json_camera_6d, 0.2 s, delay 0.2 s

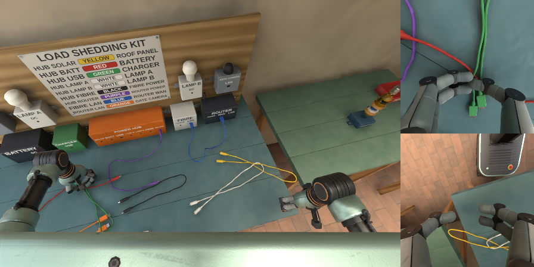R 338 262 706, 0 52 85, -100 0 0, 37, tips 0 -27 130, 12 26 131, -12 26 131. L -475 213 830, -1 53 85, -70 60 -38, 0, tips 0 10 126, 12 0 128, -12 0 128. Base. Head 0 58. Camera 817, 0 -52 -85
{"right": {"position": [0.338, 0.262, 0.706], "rotation": [0.003, 0.854, -0.520, -1.000, 0.001, -0.004], "gripper": 0.037, "thumb": [0.000, -0.027, 0.130], "index": [0.012, 0.026, 0.131], "middle": [-0.012, 0.026, 0.131]}, "left": {"position": [-0.475, 0.213, 0.830], "rotation": [0.710, 0.599, -0.370, -0.704, 0.600, -0.379], "gripper": 0.000, "thumb": [0.000, 0.010, 0.126], "index": [0.012, 0.000, 0.128], "middle": [-0.012, 0.000, 0.128]}, "base": [0.000, 0.000, 0.000], "head": [0.001, 1.020]}

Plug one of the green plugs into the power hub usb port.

{"right": {"position": [0.339, 0.261, 0.707], "rotation": [0.003, 0.854, -0.520, -1.000, 0.001, -0.005], "gripper": 0.036, "thumb": [0.000, -0.027, 0.130], "index": [0.012, 0.026, 0.131], "middle": [-0.012, 0.027, 0.131]}, "left": {"position": [-0.469, 0.226, 0.808], "rotation": [0.678, 0.625, -0.388, -0.735, 0.573, -0.362], "gripper": 0.000, "thumb": [0.000, -0.007, 0.116], "index": [0.012, 0.014, 0.119], "middle": [-0.012, 0.013, 0.120]}, "base": [0.000, 0.000, 0.000], "head": [-0.001, 1.018]}
